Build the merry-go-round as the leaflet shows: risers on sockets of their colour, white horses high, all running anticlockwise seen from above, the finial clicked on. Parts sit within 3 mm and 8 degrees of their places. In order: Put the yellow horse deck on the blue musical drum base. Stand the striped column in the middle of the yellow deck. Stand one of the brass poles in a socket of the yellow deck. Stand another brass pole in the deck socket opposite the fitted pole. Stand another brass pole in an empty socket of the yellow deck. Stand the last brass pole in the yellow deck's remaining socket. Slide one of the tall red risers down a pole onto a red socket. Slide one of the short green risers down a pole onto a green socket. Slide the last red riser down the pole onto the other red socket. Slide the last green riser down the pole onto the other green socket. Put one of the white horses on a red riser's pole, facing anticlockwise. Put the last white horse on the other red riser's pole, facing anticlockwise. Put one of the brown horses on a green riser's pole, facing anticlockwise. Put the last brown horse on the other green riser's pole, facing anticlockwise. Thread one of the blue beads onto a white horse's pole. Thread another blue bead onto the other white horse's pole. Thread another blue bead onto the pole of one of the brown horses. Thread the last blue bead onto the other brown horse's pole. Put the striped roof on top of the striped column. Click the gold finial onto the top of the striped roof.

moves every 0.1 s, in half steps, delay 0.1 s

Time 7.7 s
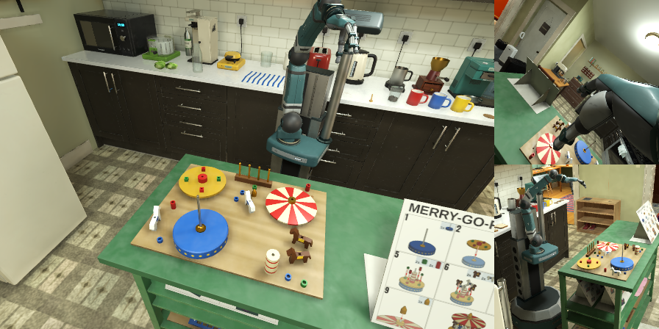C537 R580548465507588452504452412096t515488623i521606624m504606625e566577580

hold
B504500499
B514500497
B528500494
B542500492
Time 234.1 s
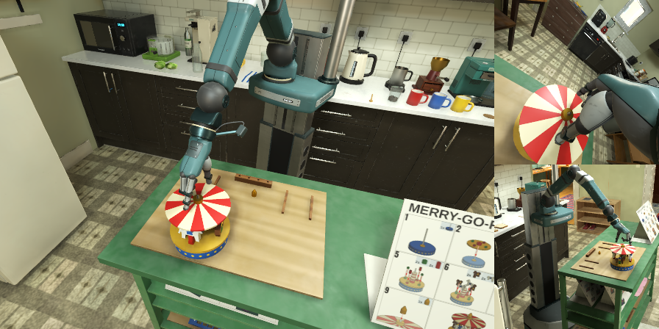C537 R472613369501600500457500410066t515492624i516602625m506544582e509504459

Rm500500495
hold
R511496505500498500500t500513501i500485502
R539488522500494500500t500516501i500481502
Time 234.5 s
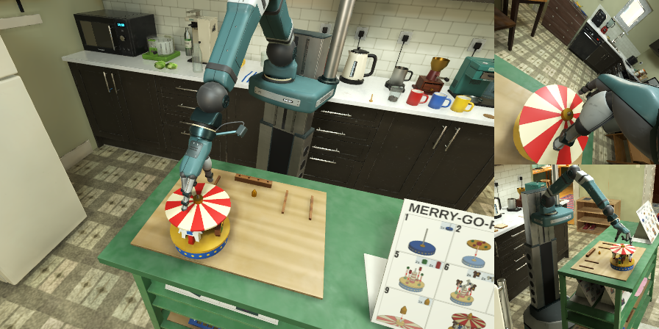C537 R472613369501600500457500410072t515488623i515605623m506543574e509504459

R567484541500492500500t500515501i500484501
R579492559500490500500t500512500i500488500
R579508571500490500500t500514500i500488500
R573524577502490501500t500513500i500488500
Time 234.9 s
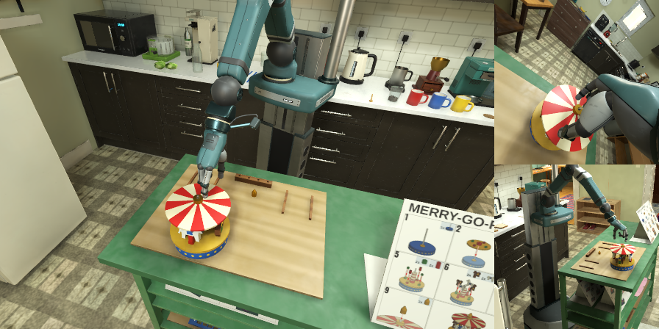C537 R483611377501600499461500408044t515505624i515585625m506543574e514497464

R568534578502492501500t500511500i500488500
R562544579502492501500t500509500i500495500
R559548580500492500500t500508500i500495500
R556554577500492500500t500501499i500495499
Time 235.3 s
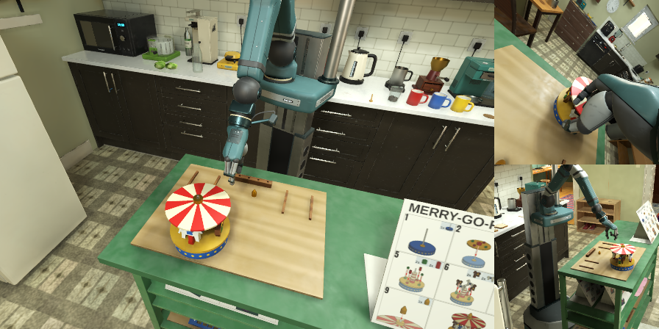C537 R497617393500600499467499405023t515520624i515572625m506543574e519492468

R554560573501494498500t501500500i500499500
R547572566503494499500t500504499i500496499
R539580556503494499500t500500501i500501500
R529586542500496500500t500503500i500496500
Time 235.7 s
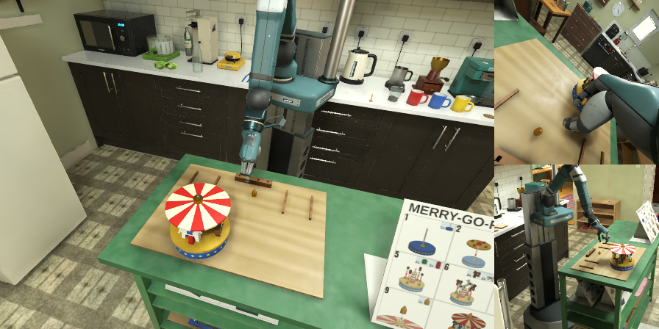C537 R508630408500600500472500404018t515523624i515569625m506543574e520494465

R520576528500498500500t500500501i500501501
R510546514t500501500
hold
R502500501
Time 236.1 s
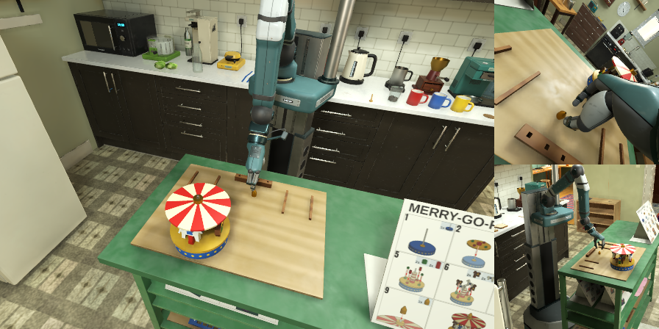C537 R512644414500600500474500403016t515524625i516568626m506543574e519504455

R502500501500500500500
R500506500
R501526498
R501544498
